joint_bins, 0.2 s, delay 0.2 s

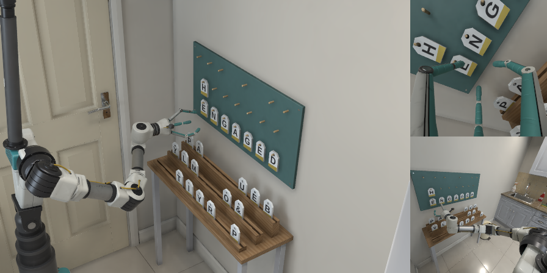R joints 62 2 -67 76 -28 -63 -103, 858 115 277, 99 4 -10, -10 0 -99, 80, tips 0 -46 199, 40 24 199, -40 24 199. Torso joints 258. Base. Camera -220 -1792 1536, 44 73 -52, 86 -51 1

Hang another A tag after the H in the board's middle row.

121 128 124 117 116 136 143 117 128 128 128 128 128 128 128 128 128 128 128 128 128
